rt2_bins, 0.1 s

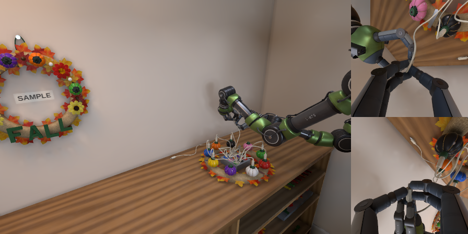R 689 117 190, 77 49 -40, -63 59 -50, 4, tips 0 -12 128, 12 9 130, -12 10 130. L 691 133 224, -2 -72 -69, 63 53 -57, 0, tips 0 6 144, 12 -9 147, -12 -1 144. Base. Camera -89 1071 630, 81 -50 -31, -53 -85 -3

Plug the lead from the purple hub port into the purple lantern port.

0 128 128 128 128 128 128 255 128 128 128 128 128 128 128 128 128 128 129 128 128 128 128 225 128 130 129 128 126 129 128 127 128 128 128 128
